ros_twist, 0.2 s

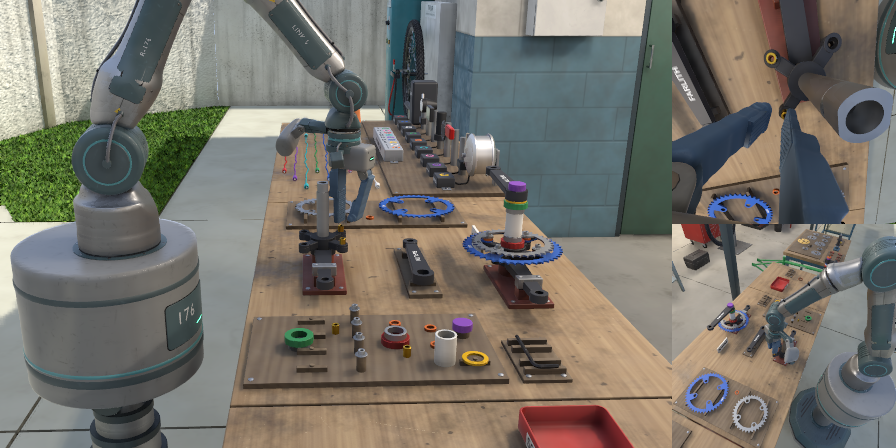R 422 184 85, -2 0 -100, -98 22 2, 17. Base. Camera 756 -1114 513, -25 92 -32, 97 26 0

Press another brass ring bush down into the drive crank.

twist: {linear: {x: 0.007, y: -0.002, z: -0.019}, angular: {x: 0.01, y: -0.03, z: 0.00}}
gripper: {position: 0.017}
cmd_vel: {linear: {x: 0.000, y: 0.000}, angular: {z: 0.00}}
